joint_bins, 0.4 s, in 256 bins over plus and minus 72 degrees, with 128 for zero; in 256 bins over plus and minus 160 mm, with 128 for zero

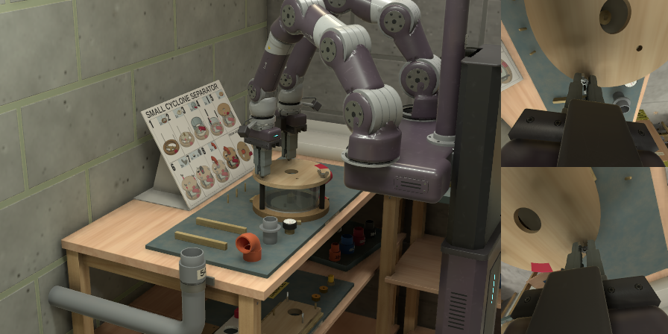R joints -3 26 33 96 0 24 -63, 430 -169 142, 0 0 -100, 92 -40 0, 12. L joints -28 38 20 92 0 30 -80, 431 -5 142, 0 0 -100, -95 30 0, 12. Torso joints 802. Base. Camera -494 1801 876, 44 -83 -34, -88 -47 0

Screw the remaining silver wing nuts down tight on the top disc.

128 128 128 128 128 129 216 133 128 127 129 128 129 127 39 133 128 128 128 128
